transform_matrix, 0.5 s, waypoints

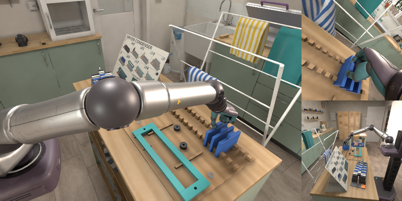R 752 -97 108, 0 0 -100, 100 10 0, 14, tips 15 26 124, 16 67 125, 6 43 73, -10 40 65, -21 39 59. Base. Camera 257 -480 639, 35 72 -59, 90 -44 0
matrix: -0.097 0.995 0.000 0.752 0.995 0.097 -0.001 -0.097 -0.001 0.000 -1.000 0.108; gripper: 0.014; thumb: 0.015 0.026 0.124; index: 0.016 0.067 0.125; middle: 0.006 0.043 0.073; ring: -0.010 0.040 0.065; little: -0.021 0.039 0.059
base: 0.000 0.000 0.000

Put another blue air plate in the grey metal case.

matrix: -0.097 0.995 0.000 0.752 0.995 0.097 -0.001 -0.098 -0.001 0.000 -1.000 0.158; gripper: 0.000; thumb: 0.016 0.045 0.119; index: 0.018 0.050 0.120; middle: 0.006 0.043 0.068; ring: -0.010 0.040 0.059; little: -0.020 0.040 0.054
